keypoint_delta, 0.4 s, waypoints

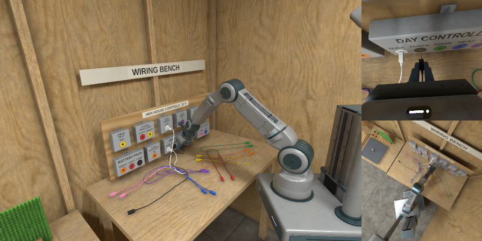R -37 582 1216, -40 83 40, 71 0 71, 12. Base. Camera 658, -2 31 95, 100 5 0

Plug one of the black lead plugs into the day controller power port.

R492499508508500508492500492 B500500500
